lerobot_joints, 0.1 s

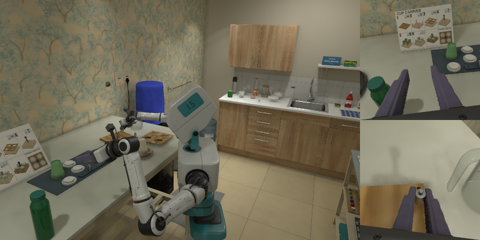R joints 119 64 -121 62 -117 59 57, 606 -716 1128, 48 -60 -64, -78 -63 0, 17. L joints 90 55 -26 99 -99 90 14, 538 292 1400, 83 -38 -41, -42 -91 0, 42. Torso joints 394. Base. Camera 141 1255 1920, 0 -94 -34, -100 0 2
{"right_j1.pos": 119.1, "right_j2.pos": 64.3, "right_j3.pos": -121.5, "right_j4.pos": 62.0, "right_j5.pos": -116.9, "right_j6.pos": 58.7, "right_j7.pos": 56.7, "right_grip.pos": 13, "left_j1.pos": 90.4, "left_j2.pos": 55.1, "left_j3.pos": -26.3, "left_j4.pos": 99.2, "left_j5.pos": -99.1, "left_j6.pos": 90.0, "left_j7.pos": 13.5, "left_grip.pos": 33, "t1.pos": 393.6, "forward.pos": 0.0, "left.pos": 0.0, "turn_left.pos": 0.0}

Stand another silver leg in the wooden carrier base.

{"right_j1.pos": 115.1, "right_j2.pos": 60.1, "right_j3.pos": -120.2, "right_j4.pos": 52.0, "right_j5.pos": -112.4, "right_j6.pos": 54.9, "right_j7.pos": 51.6, "right_grip.pos": 0, "left_j1.pos": 90.4, "left_j2.pos": 55.2, "left_j3.pos": -26.3, "left_j4.pos": 99.2, "left_j5.pos": -99.0, "left_j6.pos": 90.0, "left_j7.pos": 13.5, "left_grip.pos": 33, "t1.pos": 393.6, "forward.pos": -0.1, "left.pos": -0.1, "turn_left.pos": 0.0}
